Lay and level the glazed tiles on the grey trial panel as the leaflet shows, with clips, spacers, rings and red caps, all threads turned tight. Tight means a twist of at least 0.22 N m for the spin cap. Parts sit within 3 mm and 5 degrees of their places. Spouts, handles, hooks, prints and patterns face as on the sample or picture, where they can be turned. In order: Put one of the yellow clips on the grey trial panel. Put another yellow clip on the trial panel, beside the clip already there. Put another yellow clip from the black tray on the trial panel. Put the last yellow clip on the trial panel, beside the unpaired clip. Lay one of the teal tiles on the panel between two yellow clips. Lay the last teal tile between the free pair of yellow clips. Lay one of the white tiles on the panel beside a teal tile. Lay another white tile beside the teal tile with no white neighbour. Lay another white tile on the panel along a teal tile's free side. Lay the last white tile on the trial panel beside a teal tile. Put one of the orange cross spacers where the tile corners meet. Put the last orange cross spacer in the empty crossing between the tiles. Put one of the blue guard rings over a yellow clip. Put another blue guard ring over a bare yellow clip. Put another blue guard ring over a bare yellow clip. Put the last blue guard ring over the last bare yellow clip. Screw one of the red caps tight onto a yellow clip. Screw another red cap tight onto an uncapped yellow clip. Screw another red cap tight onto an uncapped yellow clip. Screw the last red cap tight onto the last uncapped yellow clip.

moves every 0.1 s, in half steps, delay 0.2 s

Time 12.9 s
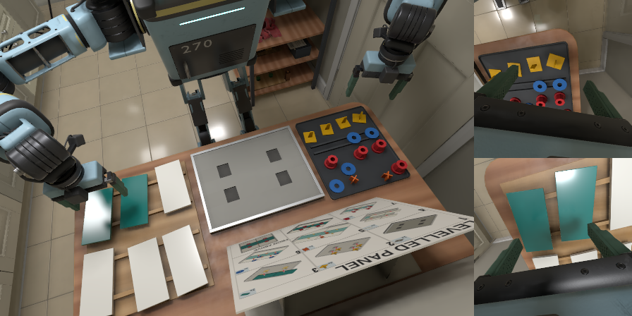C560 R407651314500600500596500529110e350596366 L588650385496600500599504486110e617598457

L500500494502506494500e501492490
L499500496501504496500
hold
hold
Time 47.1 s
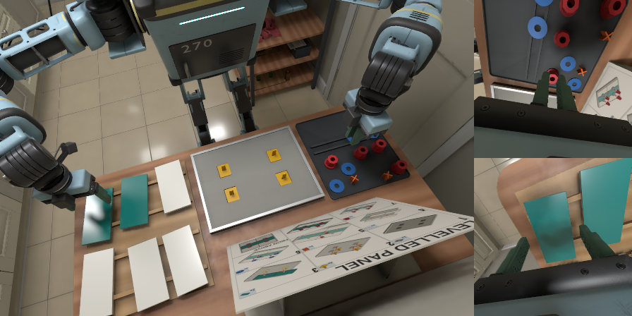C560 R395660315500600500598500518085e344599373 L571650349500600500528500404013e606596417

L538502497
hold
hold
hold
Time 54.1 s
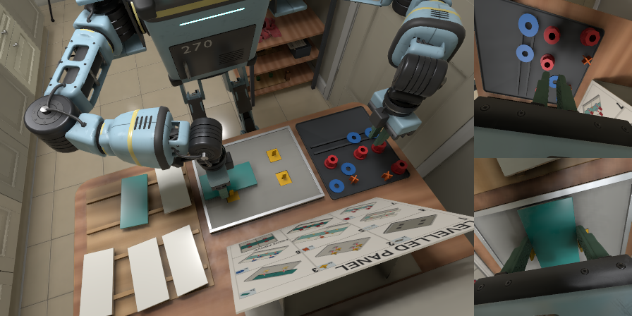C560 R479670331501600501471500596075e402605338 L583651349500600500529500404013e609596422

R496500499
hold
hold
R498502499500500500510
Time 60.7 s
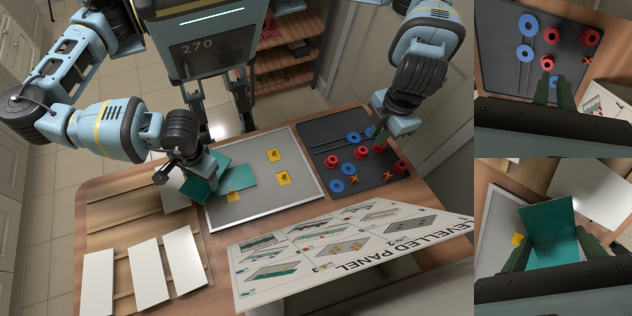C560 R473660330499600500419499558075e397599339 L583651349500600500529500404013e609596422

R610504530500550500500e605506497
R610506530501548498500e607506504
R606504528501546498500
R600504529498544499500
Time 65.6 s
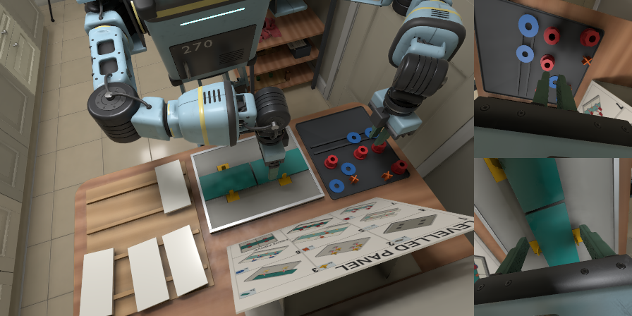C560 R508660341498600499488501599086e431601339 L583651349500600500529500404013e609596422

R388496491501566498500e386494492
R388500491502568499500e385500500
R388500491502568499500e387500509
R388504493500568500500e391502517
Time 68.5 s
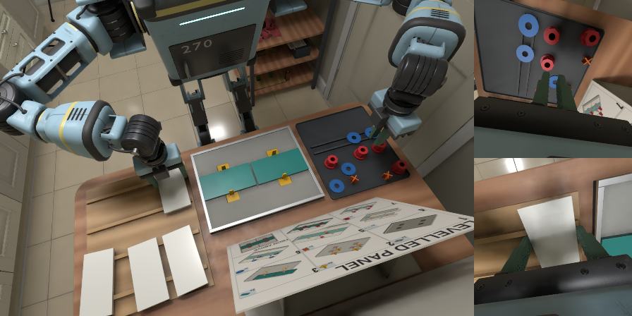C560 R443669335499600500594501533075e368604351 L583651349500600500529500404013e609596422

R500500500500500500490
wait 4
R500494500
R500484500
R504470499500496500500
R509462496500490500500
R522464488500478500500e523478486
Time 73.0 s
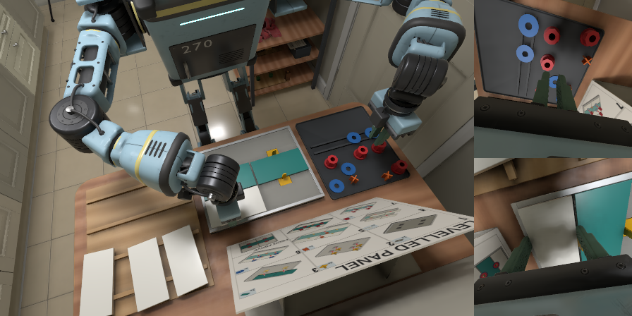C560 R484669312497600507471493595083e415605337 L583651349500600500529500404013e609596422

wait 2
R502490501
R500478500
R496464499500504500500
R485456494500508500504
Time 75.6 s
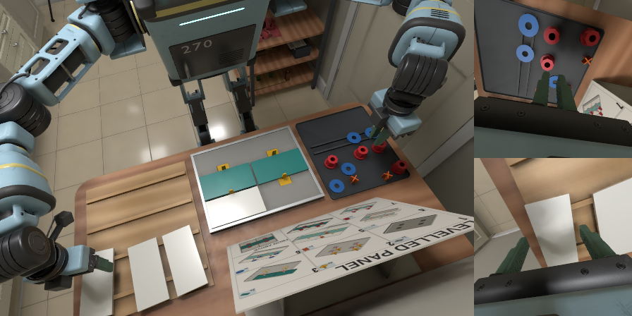C560 R405662273500600500598500520086e377601345 L583651349500600500529500404013e609596422

hold
R502506501
R504514501500498500500
R504526501
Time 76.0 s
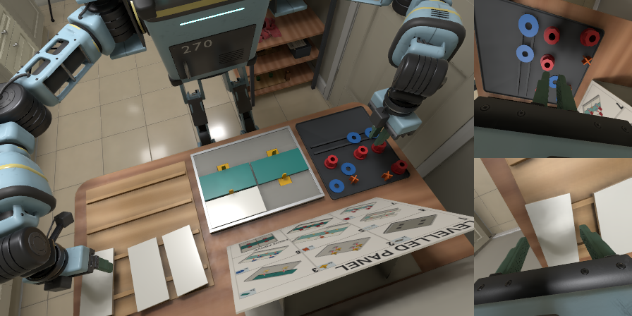C560 R405662273500600500598500520086e377601345 L583651349500600500529500404013e609596422

R502534499
R502530501
R500518500
R500508500
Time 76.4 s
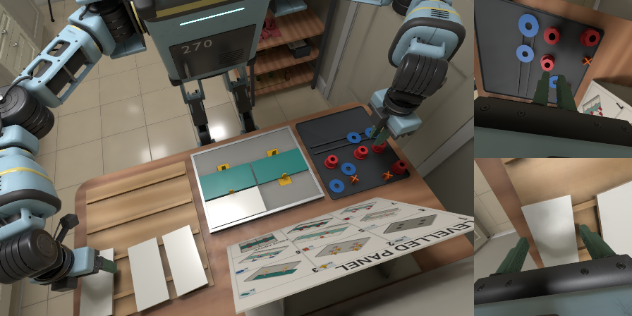C560 R405668273500600500598500521086e378604345 L583651349500600500529500404013e609596422

hold
hold
R500500500500500500460
R500500500500500500460
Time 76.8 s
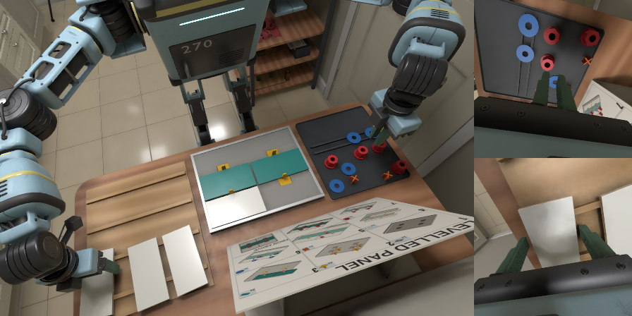C560 R405670273500600500598500521086e378605345 L583651349500600500529500404013e609596422

R500500500500500500460
R500500500500500500460
R500500500500500500490
R500500500500500500490
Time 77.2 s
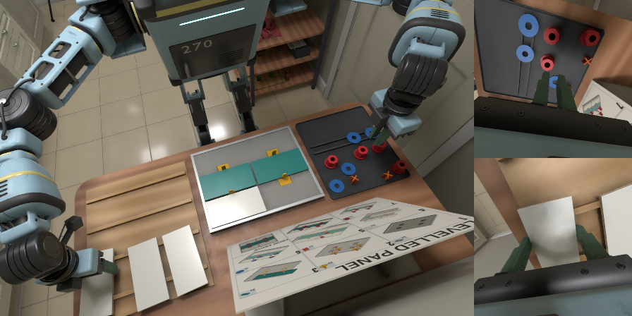C560 R406670273500600500598500521075e378605345 L583651349500600500529500404013e609596422

R500500500500500500490
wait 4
R500494500
R500484500
R504470501500498500500
R511462505500492500500
R531464515500482500500e496478501
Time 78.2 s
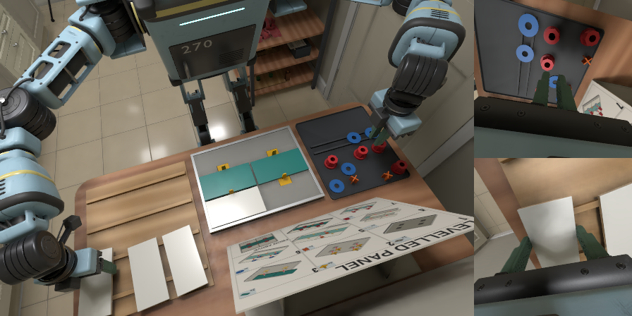C560 R406667273500600500598500522075e378603345 L583651349500600500529500404013e609596422

R553472526500470500500e498480499
R577482537500456500500e502488499
R591490545500446500500e510496495
R598494549502442501500e519498491
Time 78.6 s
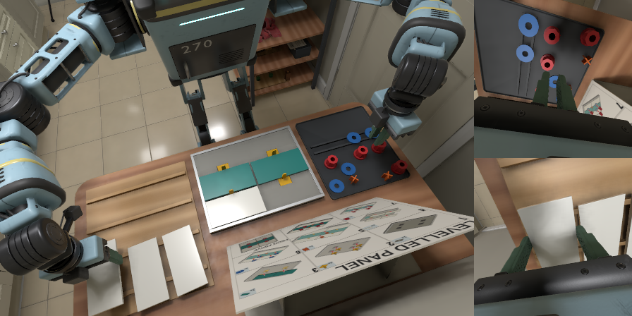C560 R416661278500600500591500542075e378600345 L583651349500600500529500404013e609596422

R600494550502442501500e529498487
R600496550502442501500e535498485
R603496548501442498500e540498484
R600496550502444499500e546498484
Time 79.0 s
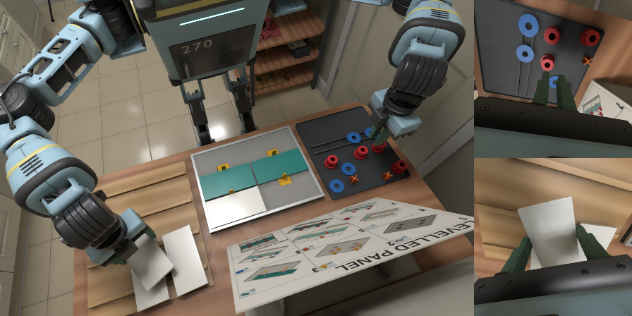C560 R437660289499600501564500577075e383599343 L583651349500600500529500404013e609596422

R601494548502444499500e553498484
R601496546501448498500e559500484
R603500546500454500500e567502486
R602498542502464501500e574500488
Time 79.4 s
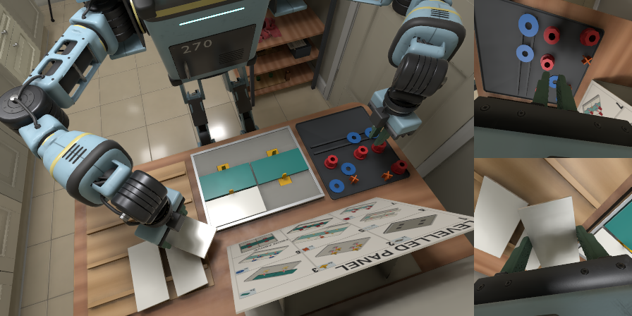C560 R459659299499600503528498596075e394599339 L583651349500600500529500404013e609596422

R603500540502470499500e580502490
R606504537502474499500e585504495
R606500537501474498500e590502499
R605502539501474498500e593504504
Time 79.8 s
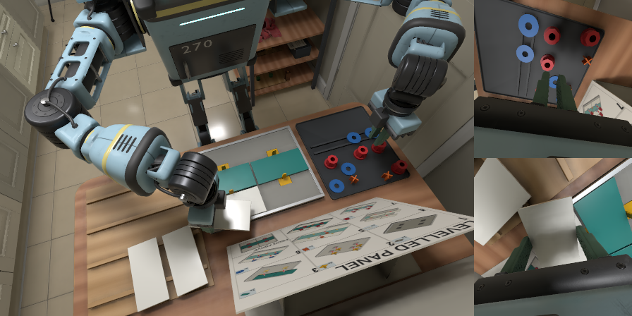C560 R481659308499600504504496600075e411600337 L583651349500600500529500404013e609596422

R605502539501476498500e595504511
R606502537502476499500e599504518
R602502536502476499500e599504524
R589508532500478500500e590508528
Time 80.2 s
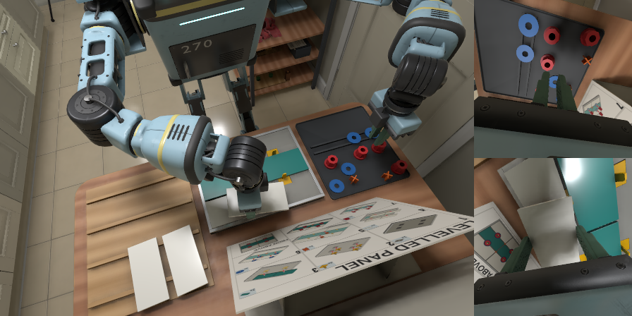C560 R504660316499600505485495599075e432600339 L583651349500600500529500404013e609596422

R574512525499482498500e573508527
R547522518501488498500
R524526509
R508522500500498500500
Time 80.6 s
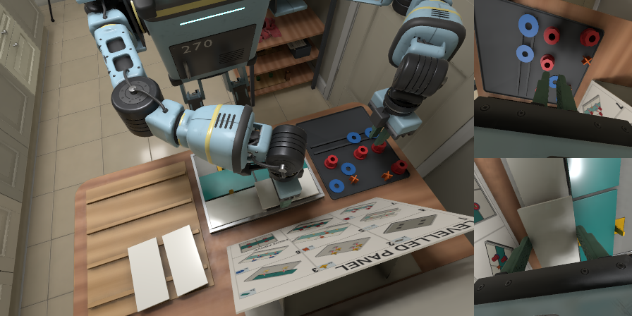C560 R520663322498600505472494596075e448602345 L583651349500600500529500404013e609596422

R502514501
R500506500
hold
hold
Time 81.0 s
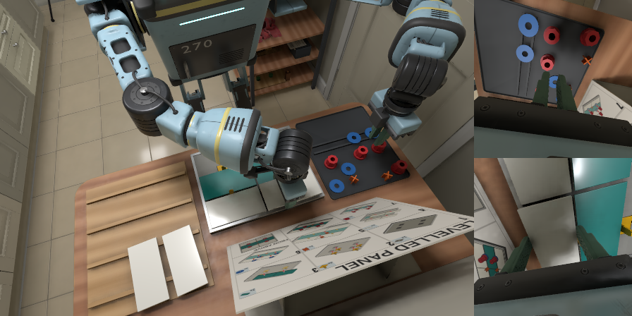C560 R521666322498600506471494595075e450604346 L583651349500600500529500404013e609596422

hold
R499500502
R498504506502500501500
R498508506
R499508504502500499500
R499508502
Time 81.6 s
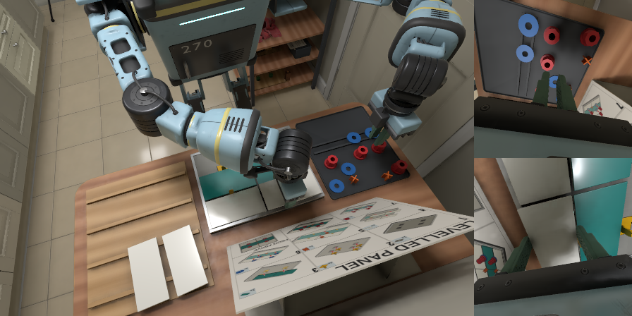C560 R521667323498600506471493595075e450605346 L583651349500600500529500404013e609596422

R499506502
R502504501
R504502499
R504500499
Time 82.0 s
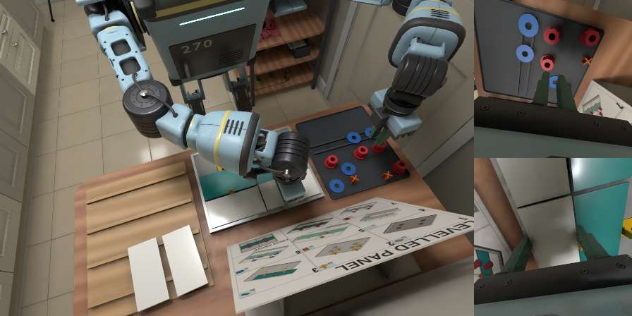C560 R521669323498600507471493595075e450606346 L583651349500600500529500404013e609596422

hold
R500498500500500500500
hold
hold
R500500500500500500510
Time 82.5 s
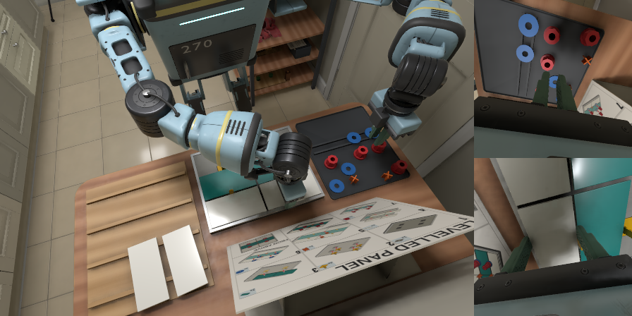C560 R521669323498600507471493595075e451606347 L583651349500600500529500404013e609596422

R500500500500500500507
hold
hold
hold
hold
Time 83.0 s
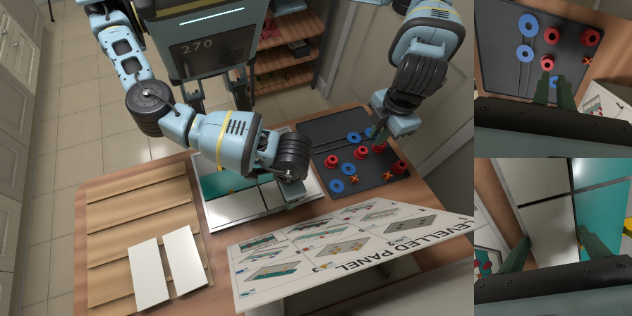C560 R521669323498600507471493595082e451606347 L583651349500600500529500404013e609596422

R500492500
R500482500
R499466498500498500500
R491458493500494500504
R472460482499480498500
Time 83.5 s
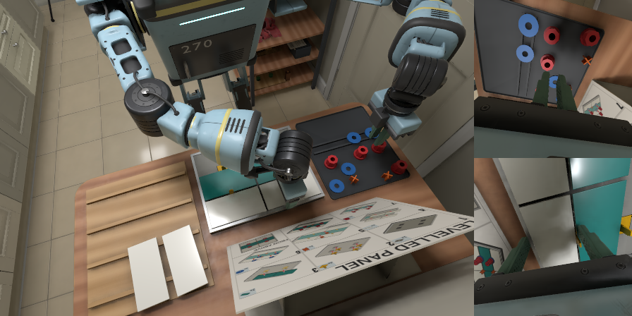C560 R521665323498600507470493595082e450604346 L583651349500600500529500404013e609596422

R453472470499464498500
R432484455499450498500e436484475
R419492448499440496500e428488475
R412496444497434495500e424496476
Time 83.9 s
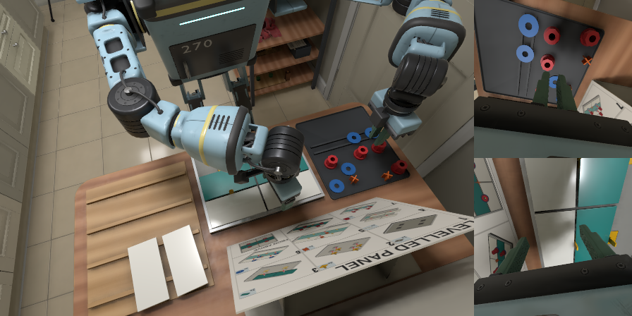C560 R512659317498600506448494585086e441601342 L583651349500600500529500404013e609596422

R411496441497434497500e426498483
R412500444497434497500e431498486
R415496442497434497500
R415498442496434499500
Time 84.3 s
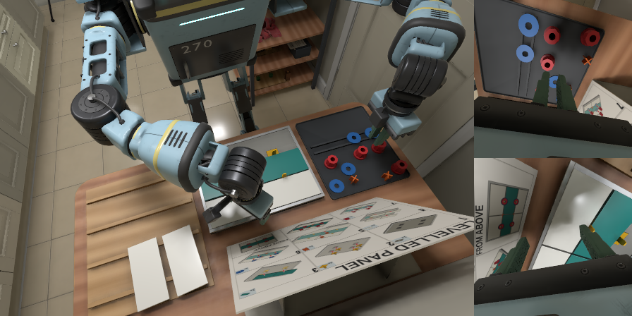C560 R493658304499600504414497551086e425600338 L583651349500600500529500404013e609596422

R415502440496434499500
R417506434496436499500
R422512430496438499500
R427516429496440499500
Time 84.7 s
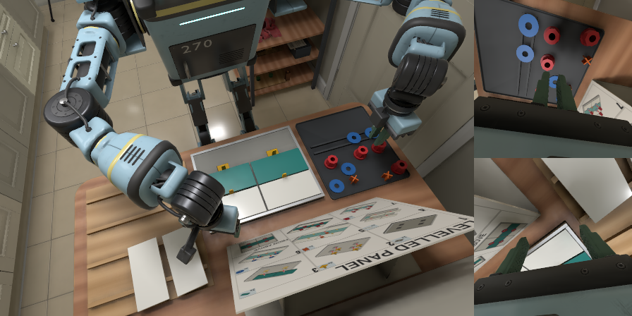C560 R475658291500600502400500506086e414600337 L583651349500600500529500404013e609596422

R435516436496446499500e494502498
R452512451498460501500
R471506471498474501500
R487504488
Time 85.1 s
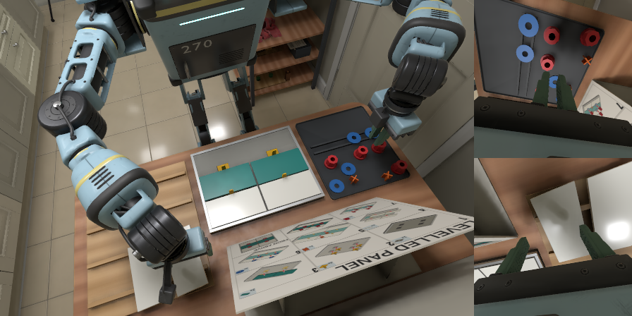C560 R461662278500600500405500468086e412602337 L583651349500600500529500404013e609596422

R495500494498496499500
hold
R500500500500500500500
hold
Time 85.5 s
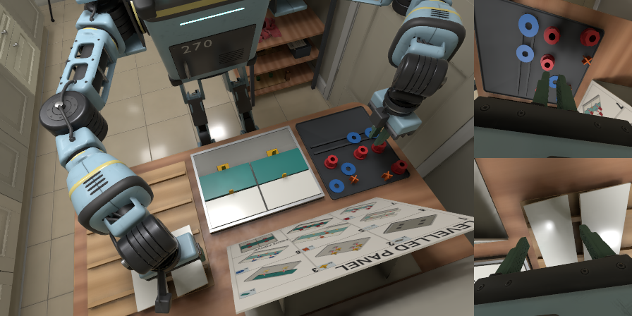C560 R460662276500600500407500462086e412602337 L583651349500600500529500404013e609596422

R501506502
R501514502
R499528502500498500500
R500536500
R500530500
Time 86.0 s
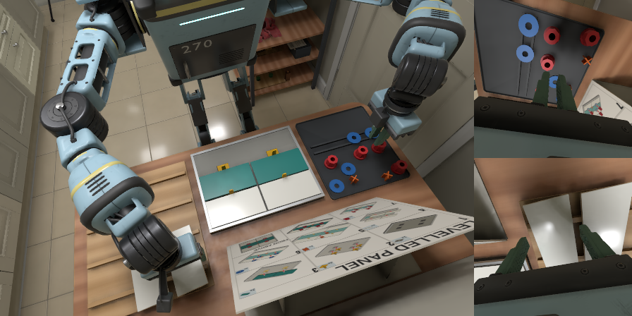C560 R460665276500600500408500462086e412603337 L583651349500600500529500404013e609596422

R500516500
hold
hold
R500500500500500500460
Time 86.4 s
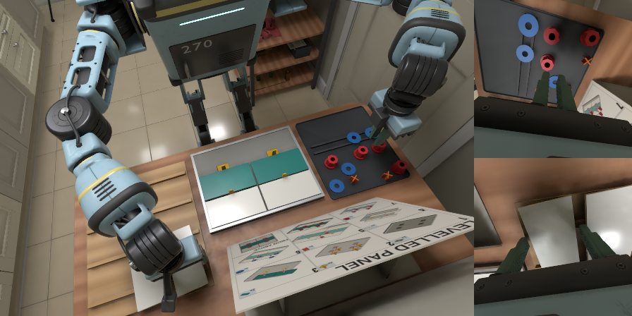C560 R460669276500600500408500462086e413606337 L583651349500600500529500404013e609596422

R500500500500500500460
R500500500500500500460
R500500500500500500490
R500500500500500500490
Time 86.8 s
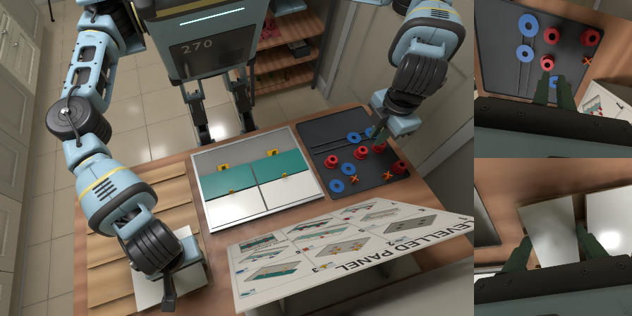C560 R460669276500600500408500462075e412606337 L583651349500600500529500404013e609596422

R500500500500500500490
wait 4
R500494500
R500486500
R501472504500502500500
R503462511500508500500
R505462533500522500500
R511470557500536500500e454478501
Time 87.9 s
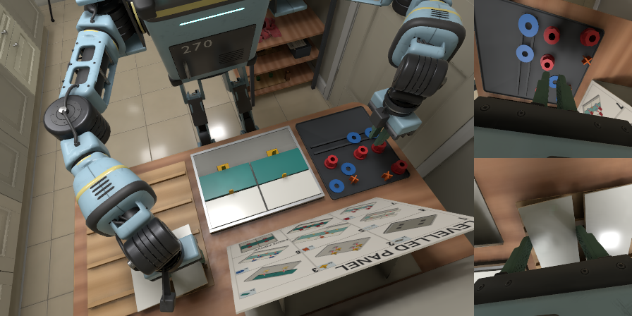C560 R460666277500600500407500463075e411603337 L583651349500600500529500404013e609596422

R514480581500550500500e444482505
R518486597501562498500e444488507
R519492607501568498500e452496507
R520492610501568498500e460496507
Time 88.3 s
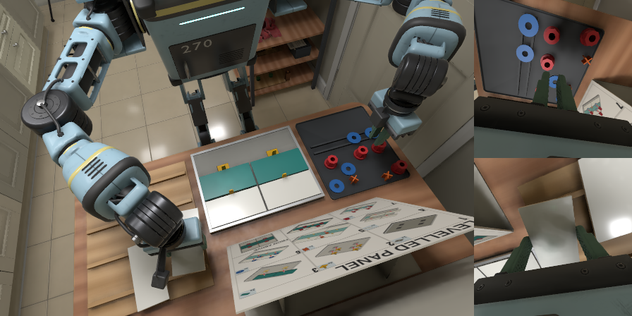C560 R462660290500600498400500492075e399600338 L583651349500600500529500404013e609596422

R522494610501568498500e474496505
R521498608502568499500e484500504
R521498608501570498500e493500502
R521502608501570498500e500502500
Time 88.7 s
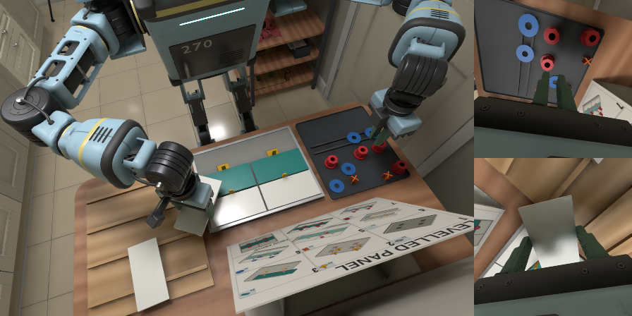C560 R466659310500600497407501535075e393599339 L583651349500600500529500404013e609596422

R520506610501570498500e507506498
R522506606501568496500e516506496
R518510595501560498500
R515516577501550498500
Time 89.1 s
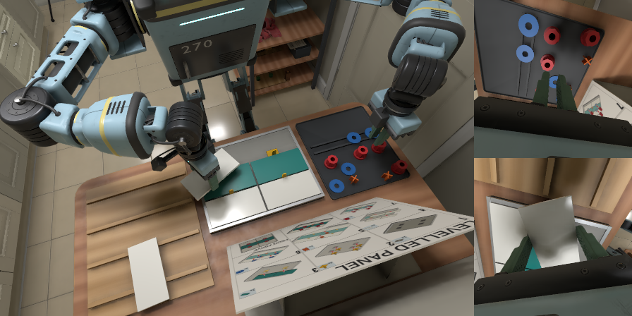C560 R471659336499600495441504581075e394600339 L583651349500600500529500404013e609596422

R510522551501532498500
R505526526501516498500
R502522509
R501514502500502500500
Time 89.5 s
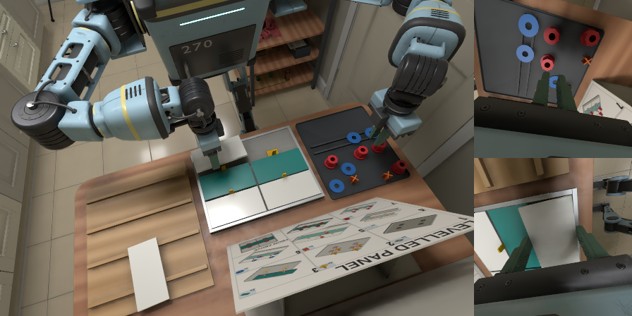C560 R473663350499600495469505595075e398604339 L583651349500600500529500404013e609596422

R500506500
hold
hold
hold
